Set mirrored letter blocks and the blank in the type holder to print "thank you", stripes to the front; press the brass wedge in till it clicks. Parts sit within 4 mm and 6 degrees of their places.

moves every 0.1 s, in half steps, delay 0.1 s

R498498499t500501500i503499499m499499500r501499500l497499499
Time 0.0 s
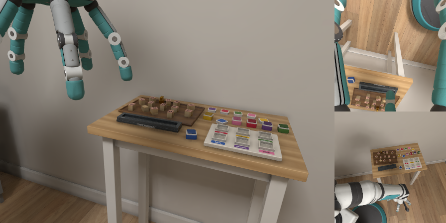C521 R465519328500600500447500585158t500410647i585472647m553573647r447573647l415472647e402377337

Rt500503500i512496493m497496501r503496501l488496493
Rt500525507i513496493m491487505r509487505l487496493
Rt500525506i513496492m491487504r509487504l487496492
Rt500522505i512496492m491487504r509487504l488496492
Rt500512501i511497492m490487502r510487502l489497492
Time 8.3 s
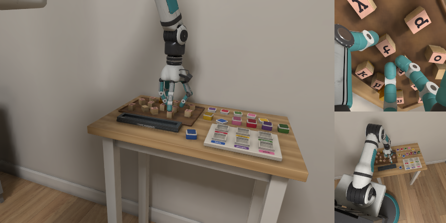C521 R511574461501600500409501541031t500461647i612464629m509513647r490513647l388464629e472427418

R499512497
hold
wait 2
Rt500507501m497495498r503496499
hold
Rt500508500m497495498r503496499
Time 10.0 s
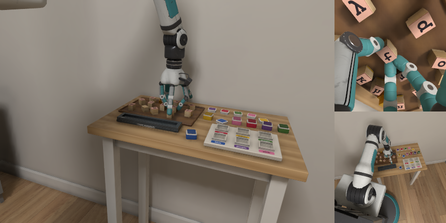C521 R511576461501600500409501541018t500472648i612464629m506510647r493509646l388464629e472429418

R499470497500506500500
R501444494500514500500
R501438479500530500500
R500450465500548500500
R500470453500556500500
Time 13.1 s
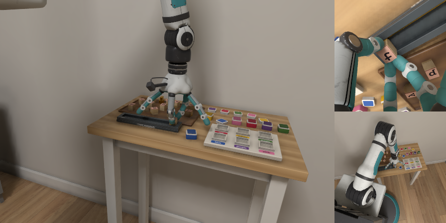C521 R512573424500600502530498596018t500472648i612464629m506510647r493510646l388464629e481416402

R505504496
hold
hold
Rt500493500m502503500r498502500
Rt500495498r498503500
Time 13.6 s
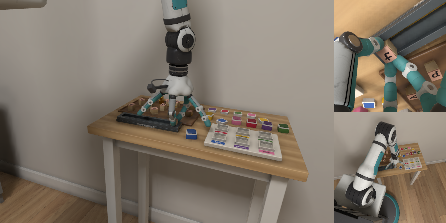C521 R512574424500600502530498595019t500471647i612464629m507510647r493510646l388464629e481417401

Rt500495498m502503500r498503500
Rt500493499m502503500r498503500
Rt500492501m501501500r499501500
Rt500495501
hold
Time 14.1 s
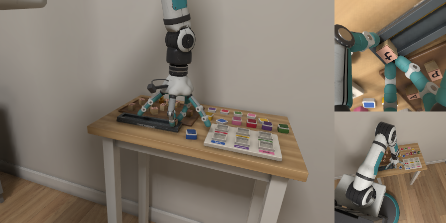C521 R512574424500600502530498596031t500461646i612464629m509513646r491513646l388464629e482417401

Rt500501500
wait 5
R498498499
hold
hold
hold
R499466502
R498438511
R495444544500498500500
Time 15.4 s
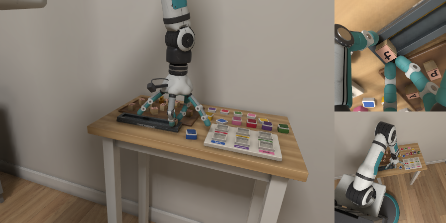C521 R512570425500600502530498596031t500461647i612464629m509513647r491513646l388464629e479411401

R492468577499496502500
R492484595497496501500
R492494600498496499500
R490498599500494500500
R491498597
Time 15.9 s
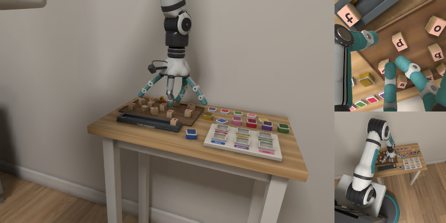C521 R511564447500600500526500597031t500461647i612464629m509513647r491513646l388464629e472414411

R491498597500496500500
R491498597500496500500
R491500597500496500500
R492504593500496500500
R493516570
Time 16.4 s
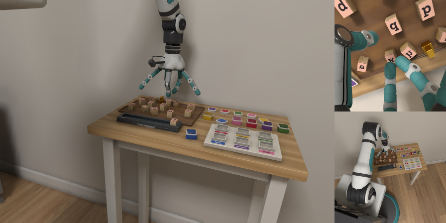C521 R508564474500600499523501597031t500461647i612464629m509513647r491513646l388464629e466426422

R497526545501498498500
R499520518
hold
R499496497502500501500
hold
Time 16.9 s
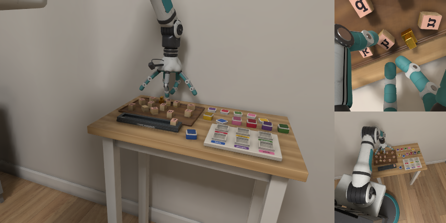C521 R507568483500600499521501598031t500461647i612464629m509513647r491513646l388464629e465433425

R501498498
R501502498
R501510498500498500500
R500520496
R500526496
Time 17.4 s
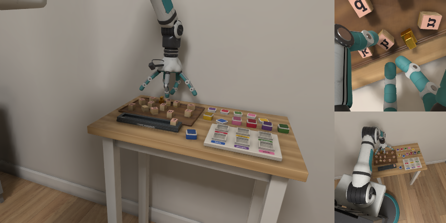C521 R508570483500600499520501598031t500461647i612464629m509513647r491513646l388464629e465435425

R501526498
R501522498502498501500
R499516497
R499508497
hold
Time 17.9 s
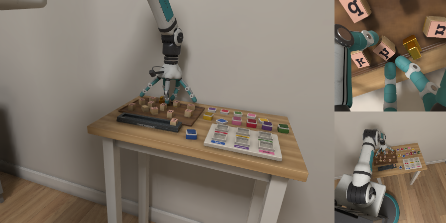C521 R508576483500600499520501598031t500461647i612464629m509513647r491513646l388464629e466440426

hold
hold
Rt500506501m498496499r502497500
hold
Rt500507500m497496499r503496499
Rt500508499m497496498r503495498
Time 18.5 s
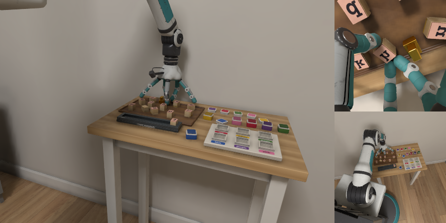C521 R508576483500600499520501598022t500468647i612464629m507510646r492510646l388464629e466440426

Rm497495498r504495498
Rt500507499m496495498r504495497
Rt500509498r504495497
Rt500512497m495495497
Rt500514495
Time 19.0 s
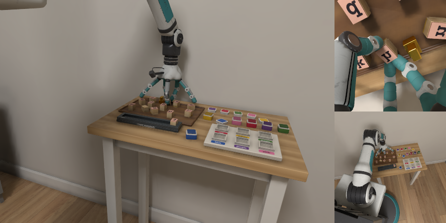C521 R508576483500600499520501598018t500471648i612464629m506509646r493509646l388464629e466440426

Rt500514494
Rt500512495
Rt500510495m497493496
R499492497
R500464496
R500436488500502500500
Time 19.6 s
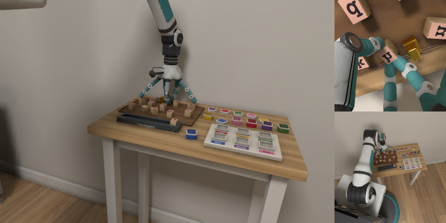C521 R508575483500600499520501598018t500472648i612464629m506510647r493510647l388464629e466437425

R499434458501504498500
R498452425500504500500
R499474404500506500500
R497490398500506500500
R495498395500506500500
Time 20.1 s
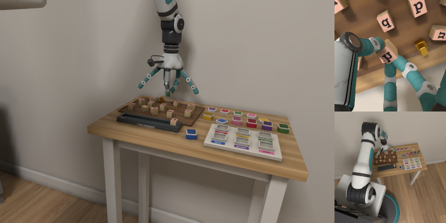C521 R507563467500600500524500597018t500473647i612464629m506510647r493510647l388464629e468418417

R497498396502506501500
R498498394502506501500
R498498394500506500500
R495502395500506500500
R495510402500506500500
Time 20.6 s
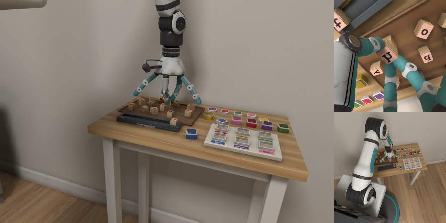C521 R506563439500600501529499596018t500473647i612464629m506510647r493510647l388464629e473409406

R497528431
R499542462
R499532486
hold
hold
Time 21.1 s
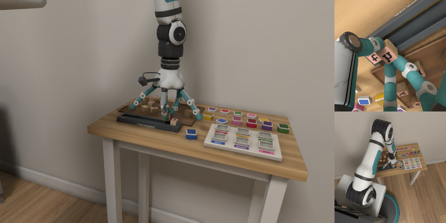C521 R506571426500600501531499595018t500473647i612464629m506510647r493510647l388464629e478412403

hold
R499498497500502500500
R502502497500506500500
R506506494502508501500
R506506494502508501500
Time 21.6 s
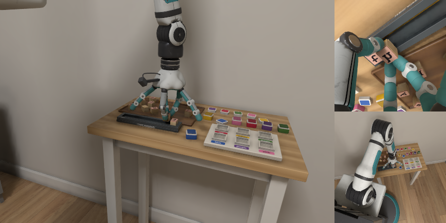C521 R506571426500600501533499594018t500473647i612464629m506510647r493510647l388464629e478413403

R503506495
R501508498
R501508498
R501506498
R501504498
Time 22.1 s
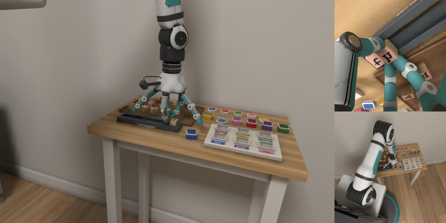C521 R507573425500600502536498593018t500473647i612464629m506510647r493510647l388464629e479415403

R501504498
R502504497
hold
hold
hold
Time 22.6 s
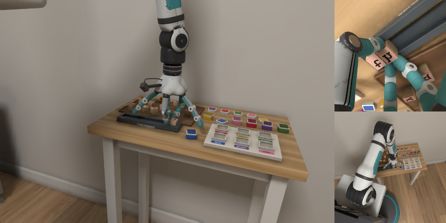C521 R508574425500600502536498593018t500473647i612464629m506510647r493510647l388464629e480416403

Rt500495498m502503500r498503500
hold
Rt500494498m502503500r498503500
Rt500491500m503503500r499501500
Rt500492501m502501500
